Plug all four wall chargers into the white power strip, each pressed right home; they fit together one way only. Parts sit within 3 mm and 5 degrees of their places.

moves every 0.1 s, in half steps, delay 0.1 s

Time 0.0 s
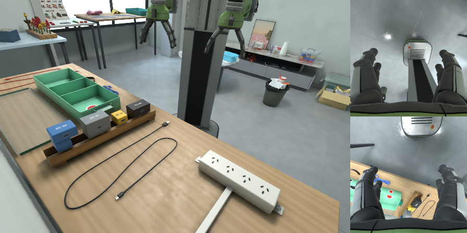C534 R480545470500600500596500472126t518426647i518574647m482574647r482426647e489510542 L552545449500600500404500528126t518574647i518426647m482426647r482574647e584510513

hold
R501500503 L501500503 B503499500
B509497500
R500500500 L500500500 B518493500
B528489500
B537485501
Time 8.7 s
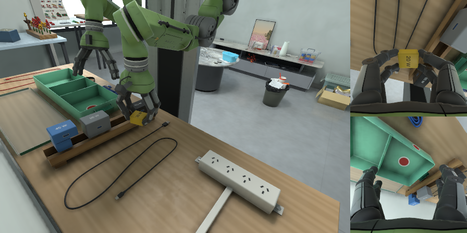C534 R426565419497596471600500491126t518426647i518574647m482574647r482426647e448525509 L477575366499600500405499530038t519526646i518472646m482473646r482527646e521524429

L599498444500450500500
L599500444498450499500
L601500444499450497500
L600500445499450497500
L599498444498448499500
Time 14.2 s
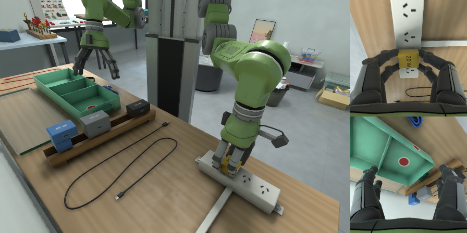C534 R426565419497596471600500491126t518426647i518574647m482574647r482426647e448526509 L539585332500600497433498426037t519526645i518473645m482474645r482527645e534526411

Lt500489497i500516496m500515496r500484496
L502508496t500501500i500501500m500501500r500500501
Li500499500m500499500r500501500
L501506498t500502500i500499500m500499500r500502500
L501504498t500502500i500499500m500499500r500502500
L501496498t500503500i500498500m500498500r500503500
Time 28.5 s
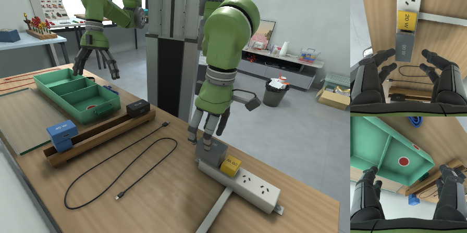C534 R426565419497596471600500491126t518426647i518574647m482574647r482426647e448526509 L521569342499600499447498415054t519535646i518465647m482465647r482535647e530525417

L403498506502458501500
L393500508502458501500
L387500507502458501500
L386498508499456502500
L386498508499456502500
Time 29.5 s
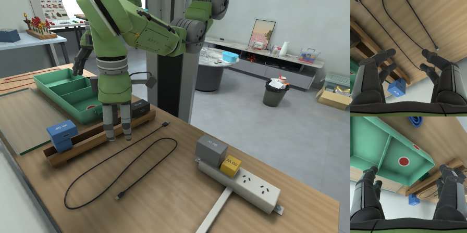C534 R426565419497596471600500491126t518426647i518574647m482574647r482426647e448526509 L464568344500600500522500402054t519535646i518465647m482465647r482535647e508524407

L389498508499458502500
L391498507499456502500
L399498506501456503500
L412498507500458504500
L429498505498462504500
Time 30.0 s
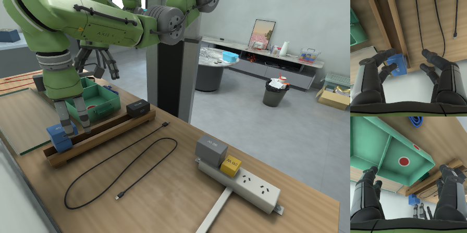C534 R426565419497596471600500491126t518426647i518574647m482574647r482426647e448526509 L436568346501600500557500418054t519535646i518465647m482465647r482535647e491516401

L450498504499470502500
L470498502499480502500
L486498501499490502500
L497498501499496502500
hold
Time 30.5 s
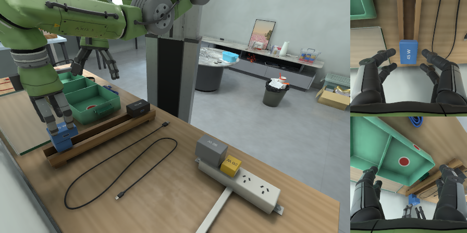C534 R426565419497596471600500491126t518426647i518574647m482574647r482426647e448526509 L426568347500600500572500430054t519535646i518465647m482465647r482535647e483510399

hold
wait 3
L504498500
hold
L504500500
hold
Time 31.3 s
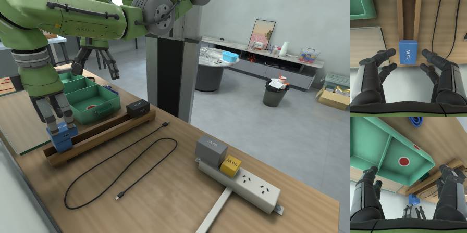C534 R426565419497596471600500491126t518426647i518574647m482574647r482426647e448526509 L426568346500600500572500431054t519535646i518465647m482465647r482535647e483510399

hold
L499504502
L499512502
L499522502
L501526503
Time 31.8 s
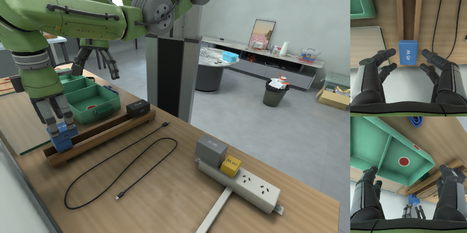C534 R426565419497596471600500491126t518426647i518574647m482574647r482426647e448526509 L426570346500600500572500431054t519535646i518465647m482465647r482535647e483510399

L501524503500498500500
L502518501t500498500i500503500m500503500r500497500
L502512501t500492500i500509500m500508500r500492500
L502508501t500488500i500512500m500512500r500488500
Lt500497500i500506499m500506499r500494499
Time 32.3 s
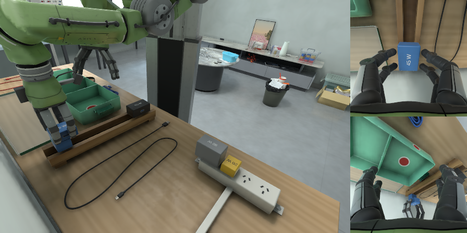C534 R426565419497596471600500491126t518426647i518574647m482574647r482426647e448526509 L426575346500600500573500431049t519533646i518467647m482467647r482533647e482510399

L502500501t500485495i500524491m500524492r500477492
L504500502t500470487i500543478m500542479r500458479
Lt500461480i500552467m500551468r500448468
Li500551469m500550470r500449469
Lt499463481
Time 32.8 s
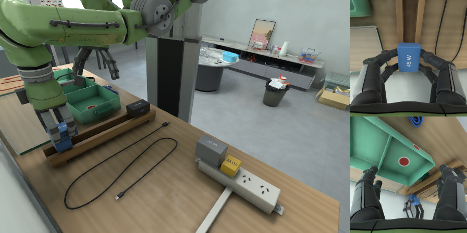C534 R426565419497596471600500491126t518426647i518574647m482574647r482426647e448526509 L426576347500600500573500431037t519526646i518474646m482474645r482526646e482510399

Lr500450470
Lm500550470
hold
L502496501
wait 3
L504476502
L504454502
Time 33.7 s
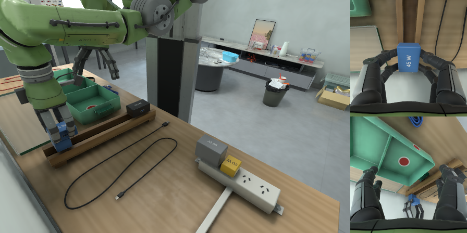C534 R426565419497596471600500491126t518426647i518574647m482574647r482426647e448526509 L426576346500600500573500431037t518526645i518473646m482473645r482526646e482510399

L509430500500496500500
L519420499500492500500
L537426495500482500500
L554446493502474501500
L572472489503466499500
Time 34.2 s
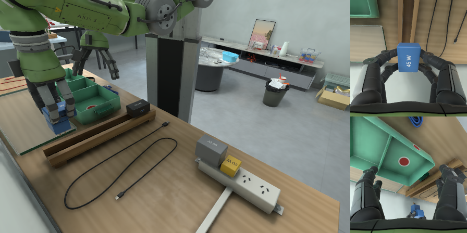C534 R426565419498596471600500491126t518426647i518574647m482574647r482426647e448526509 L431559346500600499578500438037t518526645i518473646m482473645r482526646e485510399

L588488484501462498500
L603498483501460498500
L613500482501460498500
L615500481501460498500
Re498502499 L615500481501460498500e561510508
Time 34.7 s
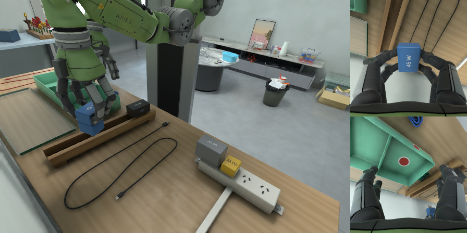C534 R426565419498596471600500491126t518426647i518574647m482574647r482426647e448526509 L454556341500600500594500467037t518526645i518473646m482473645r482526646e497517400

L614500483501460498500
L614500483501460498500
L613502482501460498500
L613502480501460498500
L613500480500460500500
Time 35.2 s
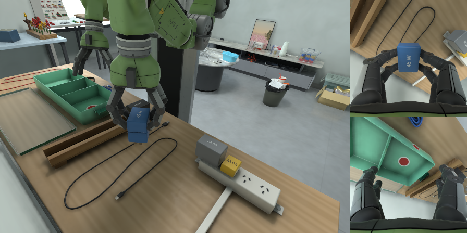C534 R426565419497596471600500491126t518426647i518574647m482574647r482426647e448526509 L483556336500600500600500502037t518526645i518473646m482473645r482526646e512520402

L613500482500460500500
L612498483501460498500
L612500483501460498500
L610500482501460498500
L611500481501460498500
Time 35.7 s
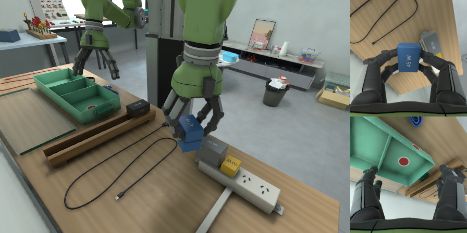C534 R426565419497596471600500491126t518426647i518574647m482574647r482426647e448526509 L512557331499600501593501537037t518526645i518473646m482473645r482526646e524521402

L610498482499460497500
L604502484498460499500
L593514485498462499500
L579530489500464500500
L559548491501470498500
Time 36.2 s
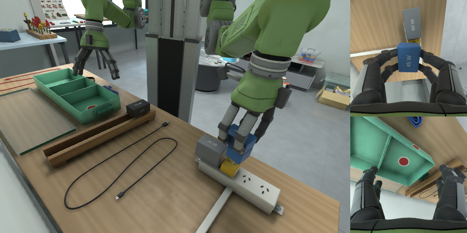C534 R426565419497596471600500491126t518426647i518574647m482574647r482426647e448526509 L539559327499600501574500567037t518526645i518473646m482473645r482526646e534522399

L541556495501478498500
L522548498498488499500
L509530500498494499500
L502512501
hold
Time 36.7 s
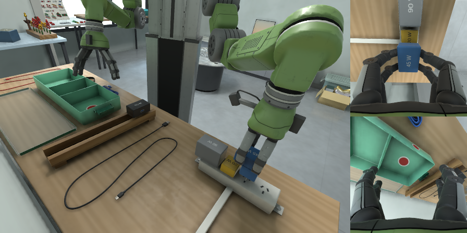C534 R426565419497596471600500491126t518426647i518574647m482574647r482426647e448526509 L547571325499600501563500577037t518526645i518473646m482473645r482526646e538527399

hold
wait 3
L498498504
hold
hold
L499498502
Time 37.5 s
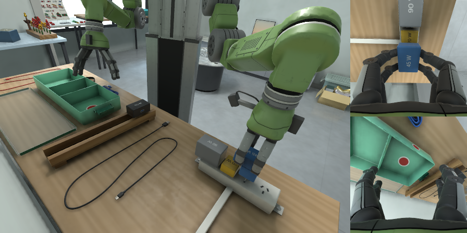C534 R426565419497596471600500491126t518426647i518574647m482574647r482426647e448526509 L547571325500600501563500577037t518526645i518473646m482473645r482526646e538528399

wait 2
L498498504t501464481i499551469m499550470r499451470
L499502506498500499500i499551469m499550470r499451470
L499504506i499551469m499550470r499451470
L500504504i499551469m499550470r499450470
L502502501t499464482i499551469m499550470r499450470
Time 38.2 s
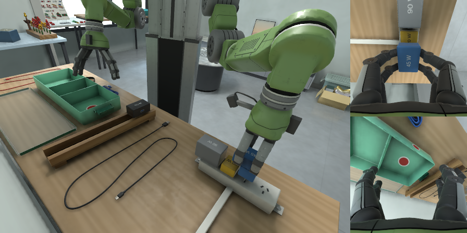C534 R426565419497596471600500491126t518426647i518574647m482574647r482426647e448526509 L546572326500600500563500577036t519526645i518473646m482473645r482526646e538528400

L503502499i499551469m499550470r499450470
L501502503i499551469m499550470r499450470
L498500508i499551469m499550470r499451470
L496500507i499551470m499550470r499451470
L495500502i499551469m499550470r499451470
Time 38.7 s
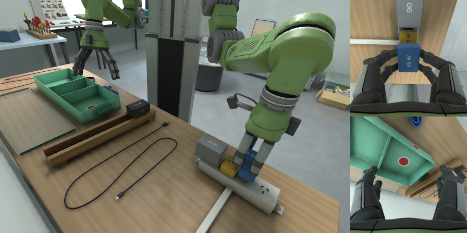C534 R426565419497596471600500491126t518426647i518574647m482574647r482426647e448526509 L547573326500600500563500577036t519526645i518473646m482473645r482526645e538529400

L494502499
L497506501
L499508502i499551469m499550470r499451470
L501510503i499551469m499550470r499451470
L499512502i499551469m499550470r499451470
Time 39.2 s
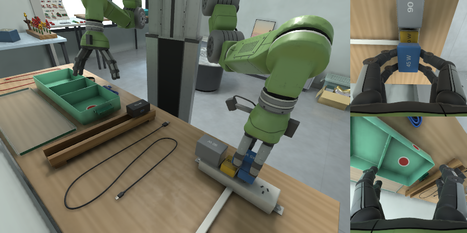C534 R426565419497596471600500491126t518426647i518574647m482574647r482426647e448526509 L547574326500600500563500577036t519526645i518473646m482473645r482526645e537529400

L498514504i499551469m499550470r499451470
L500514504i499551470m499550470r499451471
L500516504i499551469m499550470r499451471
L499518506i499551469m499550470r499451471
L499520506i499551469m499550470r499451471
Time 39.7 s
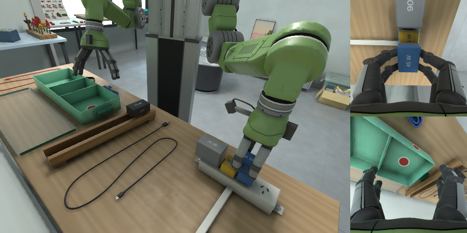C534 R426565419497596471600500491126t518426647i518574647m482574647r482426647e448526509 L547576326500600500563500577036t519526645i518473646m482473645r482526645e537529401

L499522506i499551469m499550470r499451471
L499526506i499551469m499550470r499451471
L499530506
L498534508
L500536509504500502500
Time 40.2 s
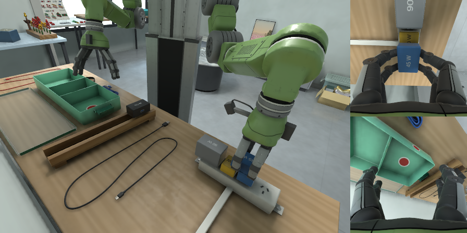C534 R426565420497596471600500491126t518426647i518574647m482574647r482426647e448526509 L547577326501600499563501577036t519526645i518473646m482473645r482526645e537530401

L500536509
L499538511
L499542511
L498546512
L498550512
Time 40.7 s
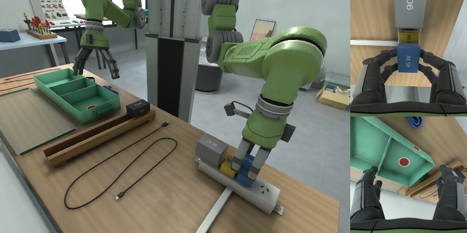C534 R426565420497596471600500491126t518426647i518574647m482574647r482426647e448526509 L547578326500600498563501577036t519526645i518473645m482473645r482526645e538530401

L501504494502500501500
hold
L500506496500500500500
hold
hold
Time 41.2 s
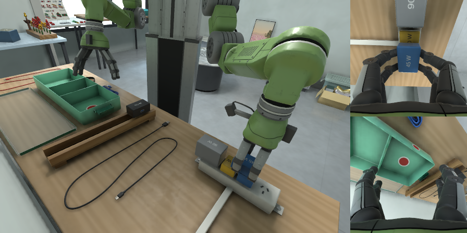C534 R426565419497596471600500491126t518426647i518574647m482574647r482426647e448527509 L547577326500600499563501578036t519526645i518473646m482473645r482526645e538530401

L501506498
Lt500479493i500532488m500532488r500469488
L501508498t500498500i500504500m500504500r500496500
Lt500501500i500499500m500499500r500500501
Lt500501500m500499500r500501500
L500506500t500501500i500498500m500498500
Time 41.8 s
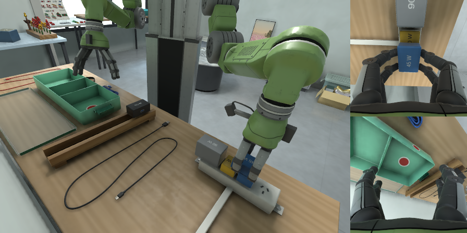C534 R426565419497596471600500491126t518426647i518574647m482574647r482426647e448526509 L547577325500600499563501577041t519529645i518472646m482472646r482529646e538530401

L500502500t500501500i500498500m500498500r500501499
L499490502t500505500i500493500m500494500r500505500
L498472504498502499500t500507501r500506501
L492458510498506499500i500495501
L482460520500514500500t500502501
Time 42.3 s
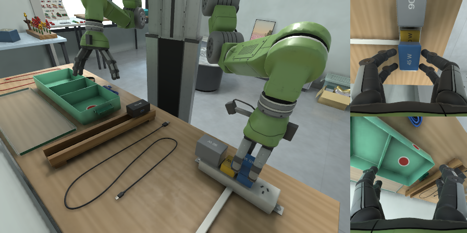C534 R426565419497596471600500491126t518426647i518574647m482574647r482426647e448526509 L547575325500600498564501577053t519535646i518466646m482467646r482534646e538530401

L469470531500526500500
L455484541500536500500m500499501
L441496554503544499500
L430500566503546499500
L420500575502548501500
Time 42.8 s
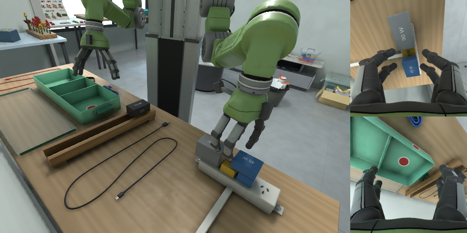C534 R426565419497596471600500491126t518426647i518574647m482574647r482426647e448526509 L536570335500600498583501555055t519536646i518464647m482465647r482536647e534531408

L417500578500548500500
L416502579500548500500
L415502581503548499500
L415502581503548499500
L416500579502548501500
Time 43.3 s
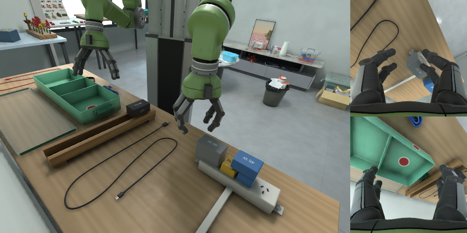C534 R426565419497596471600500491126t518426647i518574647m482574647r482426647e448526509 L514570355501600498599500515055t519536646i518464647m482465647r482536647e529535425

L417500578502548501500
L414502578502548501500
L413502580502548501500
L414502578502548501500
L418500576502548501500
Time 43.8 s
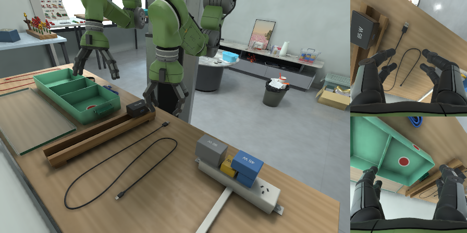C534 R426565419497596471600500491126t518426647i518574647m482574647r482426647e448526509 L492570375501600498596499473055t519536646i518464647m482465647r482536647e529535437

L424502572502548501500
L431506563502546501500
L444516552502542501500
L458522539502532501500
L473524524502522501500
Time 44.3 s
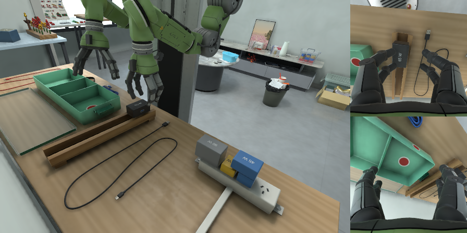C534 R426565419497596471600500491126t518426647i518574647m482574647r482426647e448526509 L475572392501600499578498437055t519536646i518464647m482465647r482536647e528535441

L484518512502512501500
L494510506
hold
hold
hold
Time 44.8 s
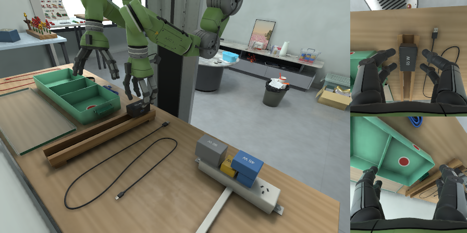C534 R426565419497596471600500491126t518426647i518574647m482574647r482426647e448526509 L472575394500600499573499432055t519536646i518464647m482465647r482536647e528537441

hold
hold
L501500498
hold
L503500499
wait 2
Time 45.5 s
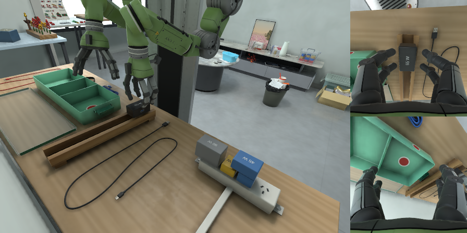C534 R426565419497596471600500491126t518426647i518574647m482574647r482426647e448526509 L472575394500600499573499432055t519536646i518464647m482465647r482536647e528537441

L499508502
L496516503
L496522503
L497526501
L500526500
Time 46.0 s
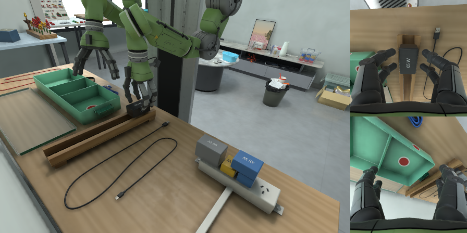C534 R426565419497596471600500491126t518426647i518574647m482574647r482426647e448526509 L471579394500600499573499432055t519536646i518464647m482465647r482536647e528538441

L502520501t500497500i500503500m500503500r500497500
L502514501t500492500i500509500m500509500r500492500
L502510501t500488500i500512500m500512500r500488500
Lt500496500i500506499m500506499r500494499
Lt500485495i500523492m500523492r500478492
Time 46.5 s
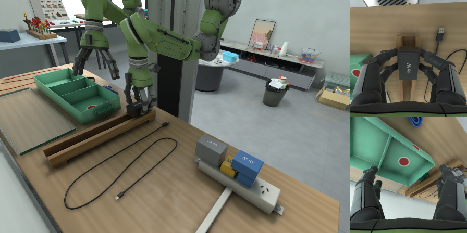C534 R426565419497596471600500491126t518426647i518574647m482574647r482426647e448526509 L471583394500600499573499432041t519528647i518471647m482471647r482529647e529540442

Lt500471487i500541479m500542479r500459480
Lt500461480i500552468m500552468r500448469
Li500551469
Lt499464481r500450470
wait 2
L499478502
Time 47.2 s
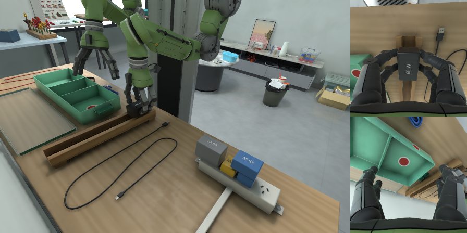C534 R426565419497596471600500491126t518426647i518574647m482574647r482426647e448526509 L472583394500600499573499432036t518526645i518473646m482473646r482526645e529540442

L502456501
L507428495500496500500
L513412489500490500500
L524414477500482500500
L537432466500474500500
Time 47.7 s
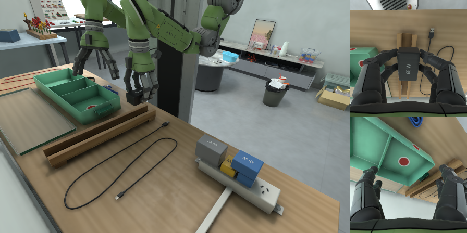C534 R426565419497596471600500491126t518426647i518574647m482574647r482426647e448526509 L473568392500600499576500435036t518526645i518473646m482473646r482526645e527535440

L553458454500466500500
L565478444500462500500
L575492434501458498500
L580496428501458498500
L581498426500458500500
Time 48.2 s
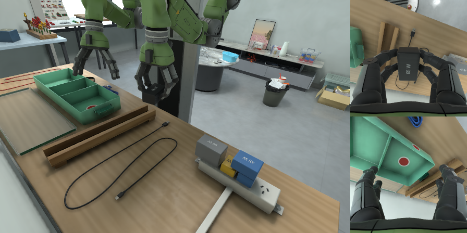C534 R426565419497596471600500491126t518426647i518574647m482574647r482426647e448526509 L489560378500600500593500463036t518526645i518473646m482473646r482526645e528526439

L584500425498458499500
L584500425499458497500
L584500425499460497500
L581498426498460499500
L581498426498460499500
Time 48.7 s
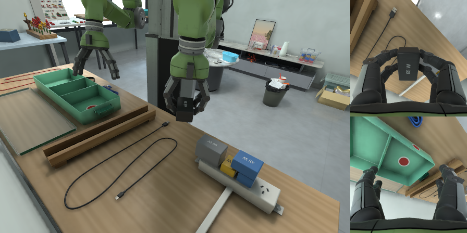C534 R426565419497596471600500491126t518426647i518574647m482574647r482426647e448526509 L510561359500600501600500499036t518526645i518473646m482473646r482526645e528525429

L584498425499458497500
L584498425499458497500
L583498427496458498500
L581498426496458498500
L581498426498460499500
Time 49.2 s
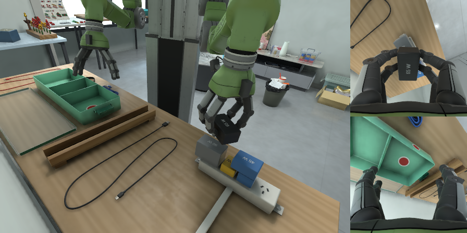C534 R426565419497596471600500491126t518426647i518574647m482574647r482426647e448526509 L532561340500600501593500536036t518526645i518473646m482473646r482526645e532525413

L581498426498460499500
L577498430498458499500
L569496437498458499500
L557498449498464499500
L544506460497468496500
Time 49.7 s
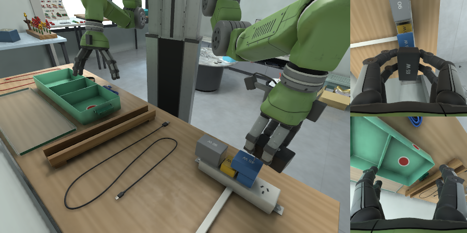C534 R426565419497596471600500491126t518426647i518574647m482574647r482426647e448526509 L552561322499600502575499567036t518526645i518473646m482473646r482526645e540522395

L528528474497476496500
L514548483498486499500
L504564493
L499564497
L496550503
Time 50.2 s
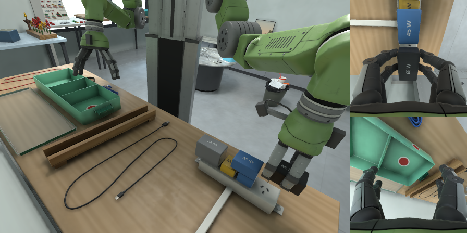C534 R426565419497596471600500491126t518426647i518574647m482574647r482426647e448526509 L558572317500600502564499577036t518526645i518473646m482473646r482526645e543521390

L495530502
L496514503
L497502501498500499500
Le499476506
hold
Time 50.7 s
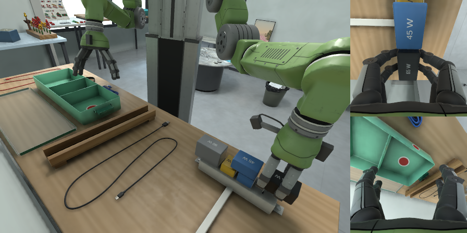C534 R426565419497596471600500491126t518426647i518574647m482574647r482426647e448526509 L558578316500600501564499577036t518526645i518473646m482473646r482526645e543523391

hold
hold
L498496504
L497496505
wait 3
L502496501498498499500
L502498501
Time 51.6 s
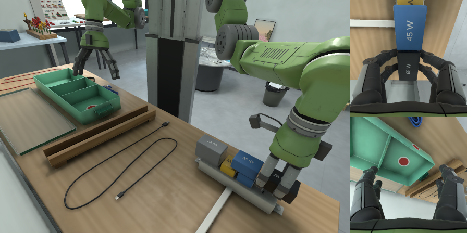C534 R426565419497596471600500491126t518426647i518574647m482574647r482426647e448526509 L557578317500600501564499577036t518526645i518473646m482473646r482526645e543523392

L504500502498498499500t501464482i499551469m499551468r499451470
L502502501
L502504501i499551469m499551468r499451470
L502502501i499551469m499551468r499451470
L501500503
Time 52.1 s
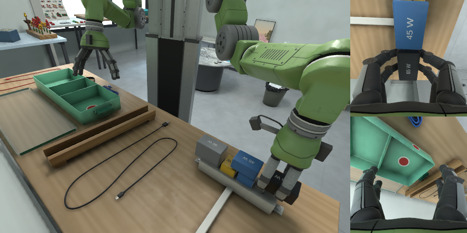C534 R426565419497596471600500491126t518426647i518574647m482574647r482426647e448526509 L558579316501600500563499578036t519526645i518473646m482473646r482526645e543524392

L496498507
L493500508
L495500502
L496502498
L498506499
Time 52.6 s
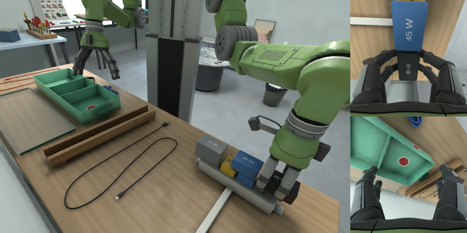C534 R426565419497596471600500491126t518426647i518574647m482574647r482426647e448526509 L558580317501600500563500578036t519526645i518473646m482473646r482526645e542524392

L499508502
L499510502
L498510504
L497512505
R499500502 L497514505
